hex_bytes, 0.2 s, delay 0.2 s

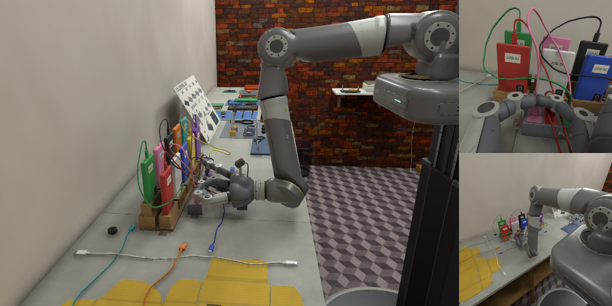R -108 465 951, -99 4 10, 9 -7 99, 0, tips 0 -10 158, 30 127 155, 0 10 160, -30 124 157. Base. Camera 1338, 0 34 94, 100 1 0

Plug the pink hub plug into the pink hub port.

7C0800801800800800FFF800800800800800800800800800800800800800800800
